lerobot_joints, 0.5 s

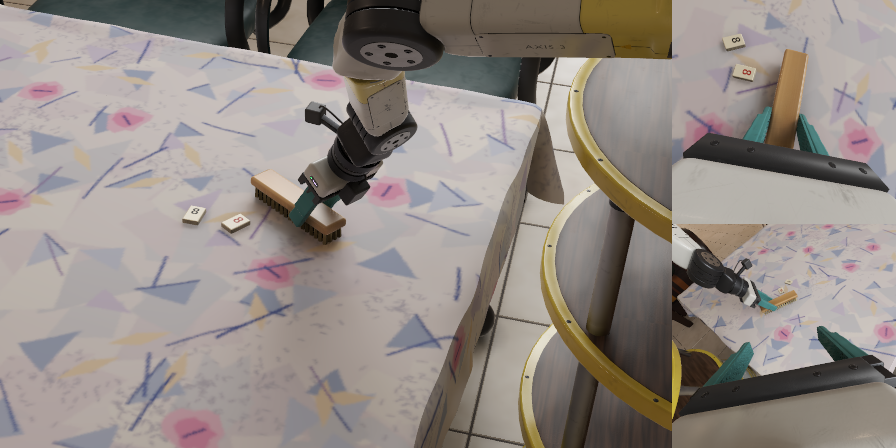R joints 61 48 2 112 62 46 19, 458 -405 769, 52 52 -68, 70 -72 -2, 110. L joints 3 94 32 85 36 -32 96, 641 -153 548, 44 -28 -85, -55 -84 0, 43. Camera 276 1169 1532, 19 -78 -59, -97 -26 3
{"right_j1.pos": 60.6, "right_j2.pos": 48.4, "right_j3.pos": 1.6, "right_j4.pos": 112.4, "right_j5.pos": 62.2, "right_j6.pos": 46.2, "right_j7.pos": 19.0, "right_grip.pos": 100, "left_j1.pos": 2.8, "left_j2.pos": 93.8, "left_j3.pos": 31.7, "left_j4.pos": 85.4, "left_j5.pos": 36.1, "left_j6.pos": -31.6, "left_j7.pos": 96.3, "left_grip.pos": 39}

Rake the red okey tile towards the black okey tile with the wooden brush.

{"right_j1.pos": 60.6, "right_j2.pos": 48.4, "right_j3.pos": 1.6, "right_j4.pos": 112.4, "right_j5.pos": 62.2, "right_j6.pos": 46.2, "right_j7.pos": 19.0, "right_grip.pos": 100, "left_j1.pos": 2.8, "left_j2.pos": 94.1, "left_j3.pos": 31.8, "left_j4.pos": 85.3, "left_j5.pos": 35.8, "left_j6.pos": -31.8, "left_j7.pos": 96.4, "left_grip.pos": 70}
